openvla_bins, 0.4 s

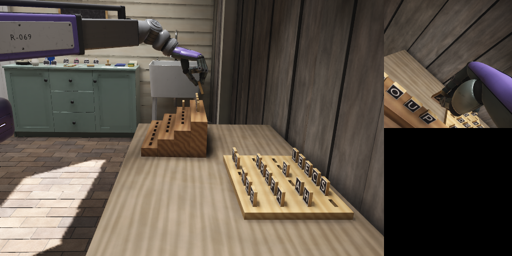R 22 -164 1101, 27 94 20, 96 -28 -1, 4, tips 15 39 123, 21 58 122, 4 58 124, -9 31 78, -18 32 70. Base. Camera 382, 3 -96 -29

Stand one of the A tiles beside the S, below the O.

86 134 184 126 130 121 0 128 128 128 128 128 128 128 128 128 128 128 128 128 128 128 128 128 128
